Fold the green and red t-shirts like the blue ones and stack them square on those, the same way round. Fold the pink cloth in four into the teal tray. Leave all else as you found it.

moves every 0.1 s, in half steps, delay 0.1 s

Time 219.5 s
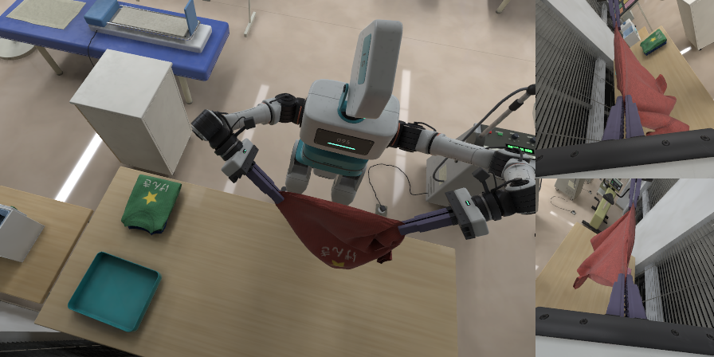C563 R514688330570553452480450416003e458713406 L590688312416554489521550584005e686696366

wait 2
L503500499500500500509
hold
L504498500
L507498498
L507500498
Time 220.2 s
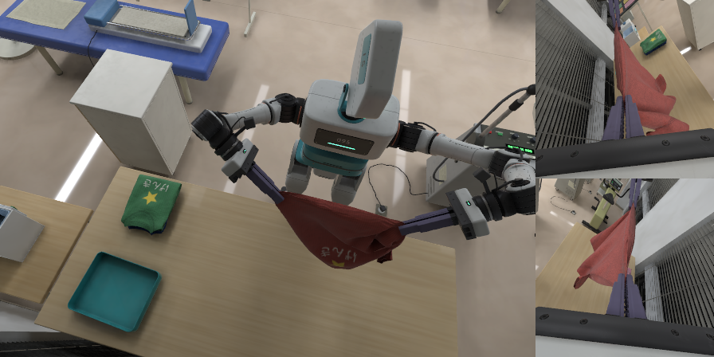C563 R514688330570553452480450416003e458713406 L591688312416554489521550584005e686696366

L507500498
L507500498
hold
hold
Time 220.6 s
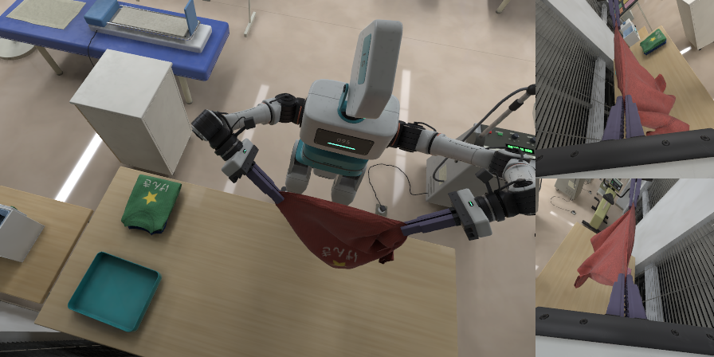C563 R515688330570553452480450416003e458713406 L592688312416554489521550584005e687696366

hold
hold
hold
hold
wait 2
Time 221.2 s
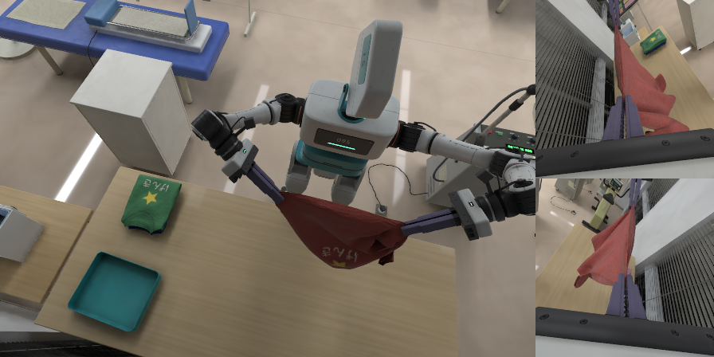C563 R515688330570553452480450416003e458713406 L592688312416554489521550584005e687696366

hold
hold
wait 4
L504498500
hold
